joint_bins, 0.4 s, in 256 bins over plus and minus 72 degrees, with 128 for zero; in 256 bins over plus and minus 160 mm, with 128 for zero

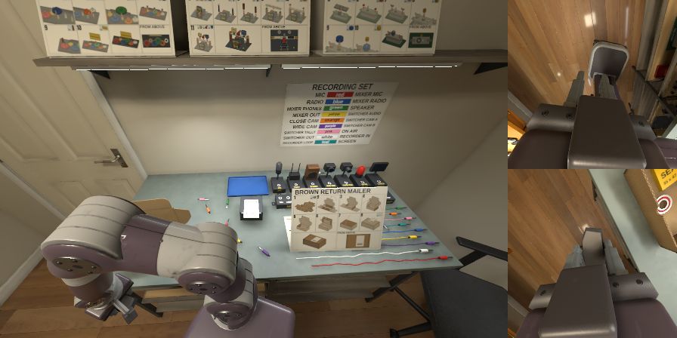R joints -19 8 41 106 -31 10 48, 420 -88 124, 29 0 -96, 0 -100 0, 43. L joints 7 -9 46 119 0 24 -7, 295 219 137, -1 0 -100, 0 -100 0, 30. Torso joints 770. Base. Head -72 40. Camera -34 -81 796, 24 -73 -64, -95 -31 0

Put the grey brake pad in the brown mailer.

128 128 128 128 128 128 128 90 128 128 128 128 128 128 128 82 128 168 166 104 128 128
